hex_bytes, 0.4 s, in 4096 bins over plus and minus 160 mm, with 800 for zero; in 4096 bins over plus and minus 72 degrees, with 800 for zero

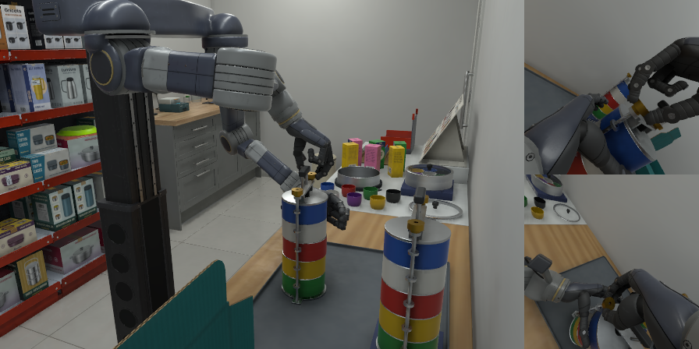R 111 291 979, -5 100 0, 100 5 3, 17, tips 14 31 124, 24 62 125, 6 63 126, -10 40 62, -21 40 56. L 111 371 930, -39 0 -92, -92 0 39, 96, tips 15 23 117, 21 -117 118, 4 -118 119, -12 -118 115, -28 -114 95. Base. Camera 575, -1 29 96, 100 2 0

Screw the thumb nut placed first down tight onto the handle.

8058007FB803822A81FA67F57F480C80080080080080080080280A7DB7F580F7D47FF7FD7FB800800800000800800800800800800800800800800800800800800800800800800
